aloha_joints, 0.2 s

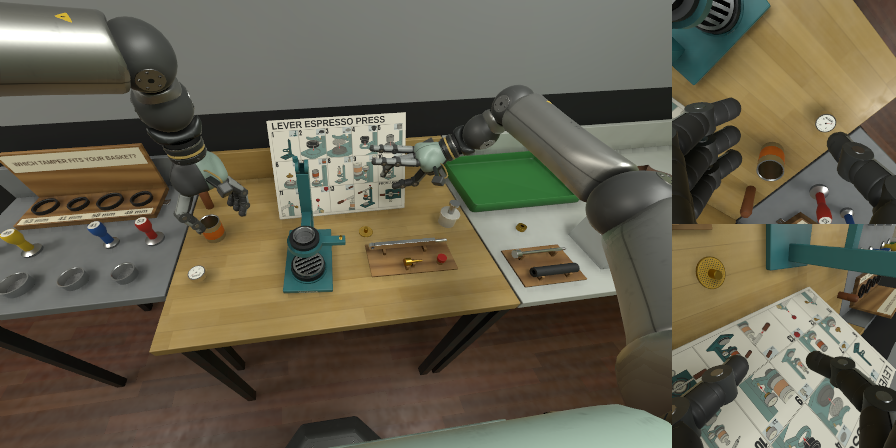R joints 78 43 -69 56 -73 32 16, 691 -232 185, 17 76 -62, -7 64 76, 44, tips 0 -37 145, 23 102 129, 0 25 147, -23 103 129. L joints 127 29 -124 100 -70 29 105, 550 185 239, 1 -1 -100, -64 77 -1, 67, tips 0 43 145, 23 -41 146, 0 -42 147, -23 -41 147. Torso joints 776. Base. Camera 135 -11 641, 66 -8 -74, -13 -99 0
[2.218, 0.512, -2.166, 1.737, -1.224, 0.501, 1.839, 0.53, 0.000, 0.043, 0.145, 0.023, -0.041, 0.146, 0.000, -0.042, 0.147, -0.023, -0.041, 0.147, 1.357, 0.757, -1.199, 0.978, -1.273, 0.559, 0.278, 0.35, 0.000, -0.037, 0.145, 0.023, 0.102, 0.129, 0.000, 0.025, 0.147, -0.023, 0.103, 0.129, 0.776, 0.000, 0.000, 0.000]

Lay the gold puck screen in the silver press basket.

[2.235, 0.543, -2.188, 1.755, -1.225, 0.498, 1.817, 0.53, 0.000, 0.043, 0.145, 0.023, -0.041, 0.146, 0.000, -0.041, 0.146, -0.023, -0.041, 0.147, 1.505, 0.653, -1.517, 0.811, -1.245, 0.732, -0.065, 0.25, 0.000, -0.027, 0.145, 0.023, 0.102, 0.130, 0.000, 0.023, 0.147, -0.023, 0.102, 0.130, 0.778, 0.000, 0.000, 0.000]
